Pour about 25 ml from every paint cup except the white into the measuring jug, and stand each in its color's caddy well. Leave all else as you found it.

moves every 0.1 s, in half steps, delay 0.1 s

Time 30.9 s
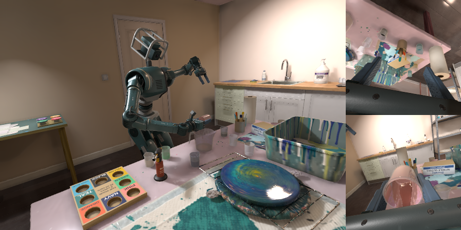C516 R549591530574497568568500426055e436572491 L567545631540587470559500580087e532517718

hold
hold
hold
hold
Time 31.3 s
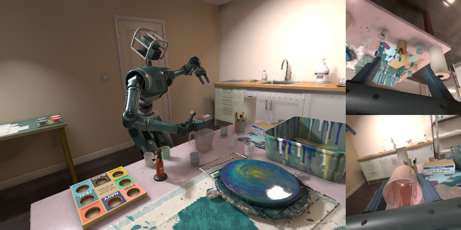C516 R549591530574497568568500426055e436572491 L567545631540587470559500580087e532517718

R501512503495498506500
R503522504489498515500
R506530507477500525500
R507532510469500534500
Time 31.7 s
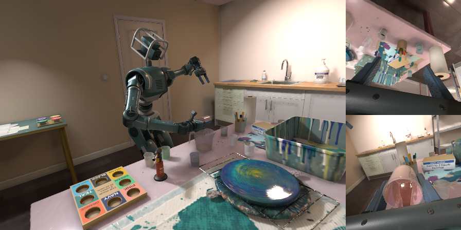C516 R549595531573511568568501427055e438568488 L567545631540587471559500580087e532517718

R507518508464498538500
R505504504464498538500e539418465
R504496502464500538500e538428476
R501496503464500538500
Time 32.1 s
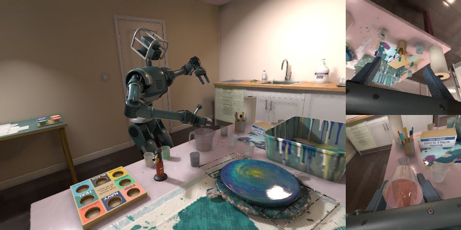C516 R551597533564547561568501427055e446552481 L567545631540587471559500580087e532517718

R500498500463500540500
R499500497463500542500
R498500495460502543500
R495500491458502542500
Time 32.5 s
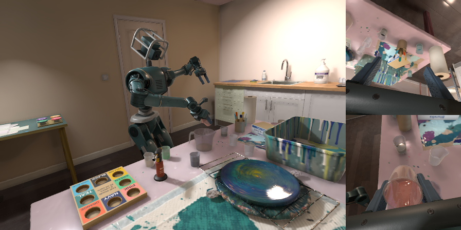C516 R550597532545578543568501427055e458539480 L567545631540587471559500580087e532517718

R492502489458502542500
R490504489460500543500
R490504489463500542500
R487506490464500538500
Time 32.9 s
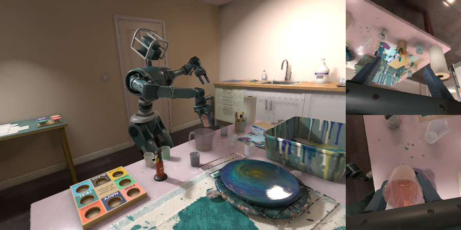C516 R549598530517597516567501426055e474532486 L567545631540587471559500580087e532517718

R487506490469500532500
R492502494481500522500
R495500496490500511500
hold
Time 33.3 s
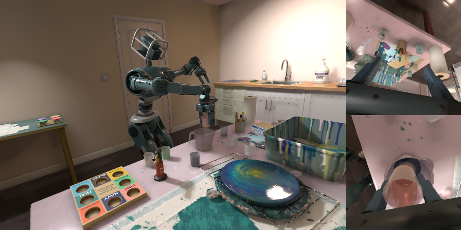C516 R547598528500600501567500426055e483530491 L567545631540587471559500580087e532517718

hold
hold
hold
hold
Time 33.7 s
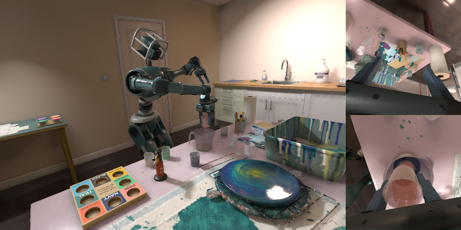C516 R547598528500600500567500426055e483530491 L567545631540587470559500580087e532517718

R501502503
hold
hold
hold
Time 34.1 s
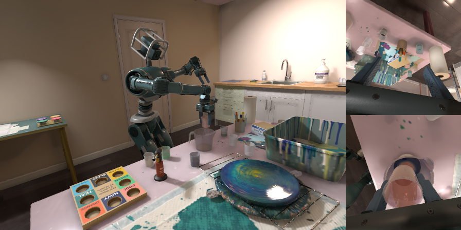C516 R547599529500600500567500426055e483530491 L567545631540587470559500580087e532517718

R500498500
R500490500
R498480499
R494466493500502500500
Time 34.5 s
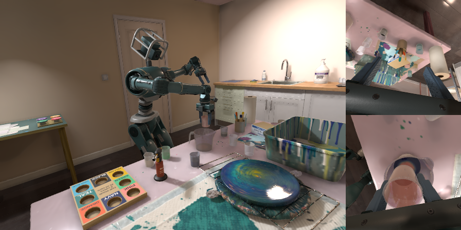C516 R547597529500600501567500426055e483529491 L567545631540587470559500580087e532517718

R489456486499506502500
R476452471499512502500
R461458455500518500500
R447470435500526500500
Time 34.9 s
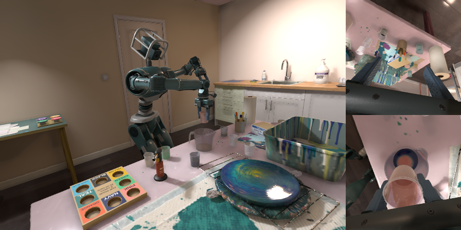C516 R542587523500600500561500420055e476525487 L567545631540587470559500580087e532517718

R434484420500532500500
R428494413500534500500
R423498411499536502500
R422500408499536502500
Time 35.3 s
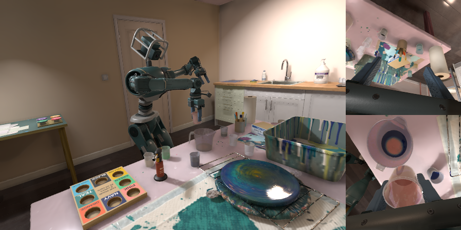C516 R526585505500600500539500408055e456525479 L567545631540587470559500580087e532517718

R424500409500538500500
R424500409500538500500
R424500409499536502500
R424500407499536502500
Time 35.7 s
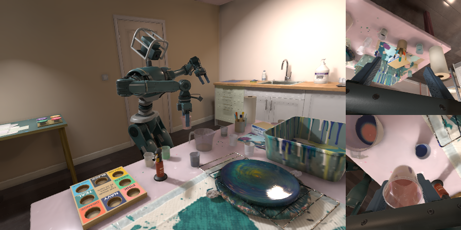C516 R509585485500600500512500401055e435526476 L567545631540587470559500580087e532517718

R424500407499536502500
R422500408500538500500
R422500408500538500500
R424500409499536502500
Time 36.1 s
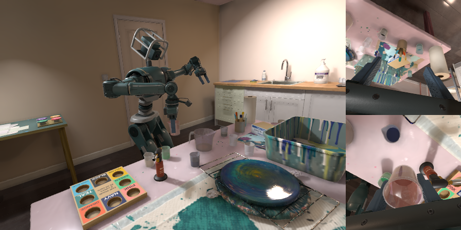C516 R492585465500600501484501401055e419527479 L567545631540587470559500580087e532517718

R424500409499536502500
R424500409498538499500
R424500407498538499500
R423500406499536502500
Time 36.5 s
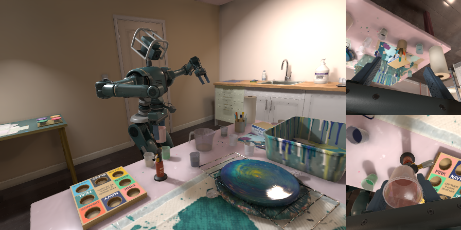C516 R476585445500600501457501410055e410527481 L567545631540587470559500580087e532517718

R424500409499536502500
R426504412500536500500
R433512418498532499500
R444532432497528501500
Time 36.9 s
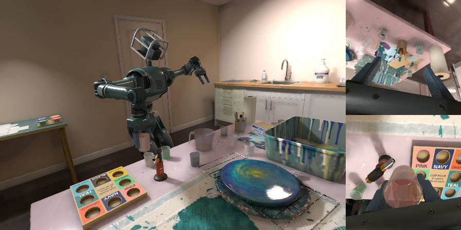C516 R459586427500600501435501424055e409527482 L567545631540587470559500580087e532517718

R457550446499522502500
R472572465499514502500
R486586482
R494586493498502499500
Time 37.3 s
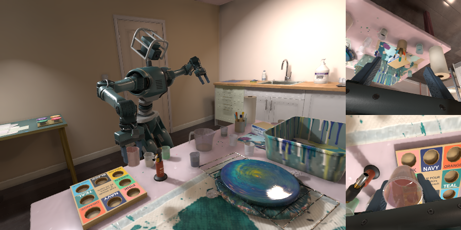C516 R452600418499600501427500432055e414529480 L567545631540587470559500580087e532517718

R499574497
R500552500
R502532501500500500500
R500514500
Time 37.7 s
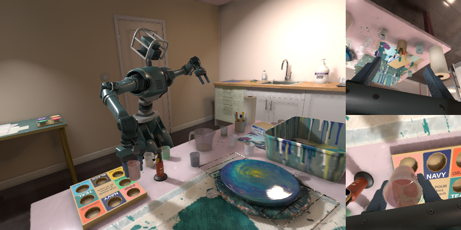C516 R452612418500600500427500432055e418531479 L567545631540587470559500580087e532517718

hold
hold
hold
hold
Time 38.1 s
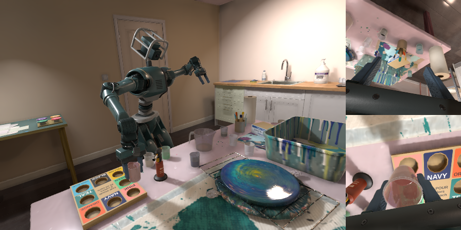C516 R452613418500600500427500432055e418531479 L567545631540587470559500580087e532517718

hold
R502498501
hold
hold
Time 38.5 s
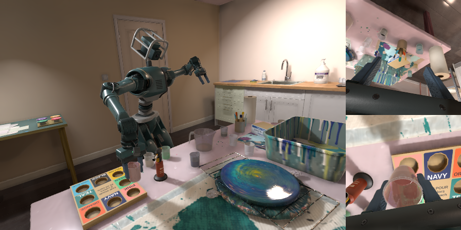C516 R452613418500600500427500432055e418531479 L567545631540587470559500580087e532517718

hold
hold
R496506498
R493512497
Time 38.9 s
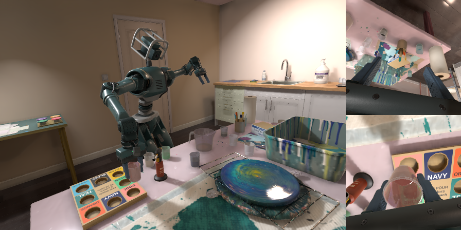C516 R452613418500600500427500432055e418531479 L567545631540587470559500580087e532517718

R488522492
R485530491
R486538493
R489542495
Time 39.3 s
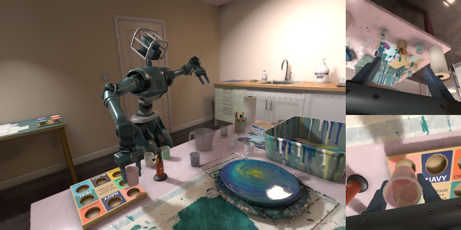C516 R449619416500600500427500432055e421533478 L567545631540587470559500580087e532517718

R495542497
R500538500
R500532500
R498528499500502500500
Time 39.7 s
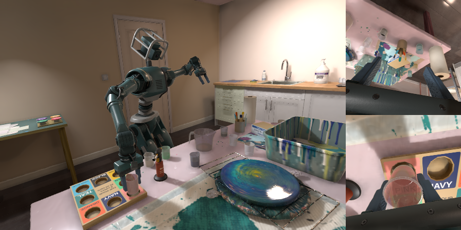C516 R449627416500600500427500432055e426537478 L567545631540587470559500580087e532517718

R500524500
R500520500
R500514500
R500508500
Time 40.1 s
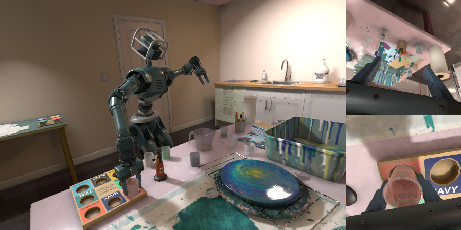C516 R449632416500600500426500433055e428540478 L567545631540587470559500580087e532517718

R500506500
hold
hold
hold
